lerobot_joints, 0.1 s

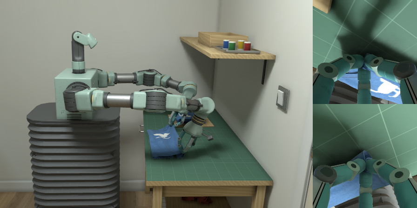R joints 96 22 -112 59 -102 117 -38, 548 -200 44, -37 -1 -93, -78 -53 32, 1, tips 0 -7 147, 5 5 148, -8 6 147. L joints 90 20 -98 61 -114 123 -29, 539 150 44, -38 -1 -93, 82 -47 -33, 2, tips 0 8 147, 7 -6 148, -9 -6 146. Torso joints 254. Base. Camera 301 -1573 672, 7 96 -28, 100 -7 3
{"right_j1.pos": 96.0, "right_j2.pos": 21.6, "right_j3.pos": -111.8, "right_j4.pos": 58.6, "right_j5.pos": -102.4, "right_j6.pos": 116.8, "right_j7.pos": -37.9, "right_grip.pos": 0, "right_thumb_x.pos": 0.0, "right_thumb_y.pos": -7.5, "right_thumb_z.pos": 146.7, "right_index_x.pos": 5.0, "right_index_y.pos": 5.2, "right_index_z.pos": 148.1, "right_middle_x.pos": -8.2, "right_middle_y.pos": 6.4, "right_middle_z.pos": 146.5, "left_j1.pos": 90.3, "left_j2.pos": 19.6, "left_j3.pos": -98.0, "left_j4.pos": 60.9, "left_j5.pos": -114.0, "left_j6.pos": 123.4, "left_j7.pos": -29.4, "left_grip.pos": 1, "left_thumb_x.pos": 0.0, "left_thumb_y.pos": 7.8, "left_thumb_z.pos": 146.7, "left_index_x.pos": 6.7, "left_index_y.pos": -5.5, "left_index_z.pos": 147.7, "left_middle_x.pos": -8.6, "left_middle_y.pos": -6.1, "left_middle_z.pos": 146.3, "t1.pos": 254.1, "forward.pos": 0.0, "left.pos": 0.0, "turn_left.pos": 0.0}

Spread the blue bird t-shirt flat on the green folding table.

{"right_j1.pos": 95.0, "right_j2.pos": 21.0, "right_j3.pos": -111.2, "right_j4.pos": 56.7, "right_j5.pos": -102.9, "right_j6.pos": 114.6, "right_j7.pos": -37.7, "right_grip.pos": 24, "right_thumb_x.pos": 0.0, "right_thumb_y.pos": 18.3, "right_thumb_z.pos": 129.5, "right_index_x.pos": -26.7, "right_index_y.pos": -15.7, "right_index_z.pos": 117.7, "right_middle_x.pos": 21.7, "right_middle_y.pos": -12.2, "right_middle_z.pos": 121.1, "left_j1.pos": 89.5, "left_j2.pos": 19.0, "left_j3.pos": -97.8, "left_j4.pos": 59.2, "left_j5.pos": -114.8, "left_j6.pos": 121.2, "left_j7.pos": -29.3, "left_grip.pos": 22, "left_thumb_x.pos": 0.0, "left_thumb_y.pos": -18.4, "left_thumb_z.pos": 129.3, "left_index_x.pos": -25.8, "left_index_y.pos": 15.1, "left_index_z.pos": 118.0, "left_middle_x.pos": 21.1, "left_middle_y.pos": 12.1, "left_middle_z.pos": 120.7, "t1.pos": 254.1, "forward.pos": 0.0, "left.pos": 0.1, "turn_left.pos": 0.0}
